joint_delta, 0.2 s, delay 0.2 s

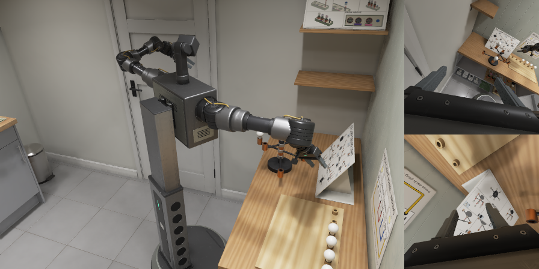R joints 102 70 -123 119 -58 -42 119, 502 -511 227, 52 -30 -80, -10 90 -41, 63. L joints 66 110 -47 113 -48 43 -92, 389 508 519, 59 -59 -56, -64 -76 13, 110. Torso joints 876. Base. Camera -640 -1332 1186, 44 75 -50, 85 -53 -5

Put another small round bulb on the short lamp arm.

R473632488484539468273500 L500500499500500500499500 B500500500
